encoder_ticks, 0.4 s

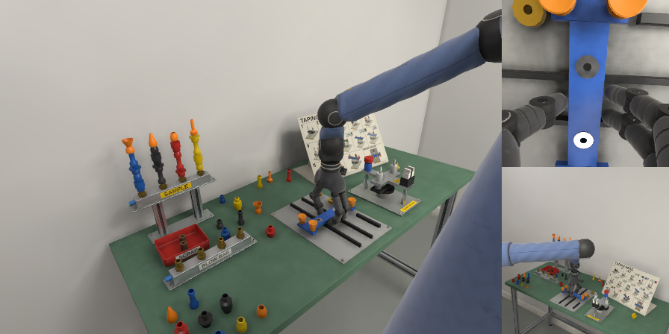R joints 99 41 -121 105 -64 0 -40, 730 -260 880, 0 0 -100, -98 -22 0, 41, tips 0 -33 177, 15 31 178, -15 31 178. Torso joints 771. Base. Camera 40 272 1495, 84 -32 -44, -39 -92 -7
3177,2512,668,3244,1321,2048,1590,41,0,-33,177,15,31,178,-15,31,178,771,0,0,2048

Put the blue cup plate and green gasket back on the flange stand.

3176,2512,668,3243,1322,2048,1589,40,0,-30,177,15,29,178,-15,29,178,771,0,0,2048
